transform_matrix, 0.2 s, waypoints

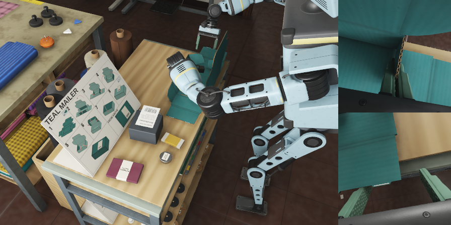R 474 -315 844, 5 50 -87, 100 -9 0, 85. L 427 71 862, -51 0 -86, 9 99 -6, 2. Base. Camera 256 1084 1895, 20 -63 -75, -96 -29 0
right matrix: 0.078 0.996 0.045 0.474 0.864 -0.090 0.495 -0.315 0.497 0.001 -0.868 0.844; gripper: 0.085
left matrix: -0.856 0.092 -0.508 0.427 0.108 0.994 -0.002 0.071 0.505 -0.057 -0.861 0.862; gripper: 0.002
base: 0.000 0.000 0.000

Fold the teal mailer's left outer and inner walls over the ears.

right matrix: 0.079 0.996 0.045 0.476 0.863 -0.090 0.498 -0.308 0.500 -0.001 -0.866 0.852
left matrix: -0.862 0.093 -0.498 0.427 0.084 0.996 0.041 0.067 0.500 -0.006 -0.866 0.853; gripper: 0.000
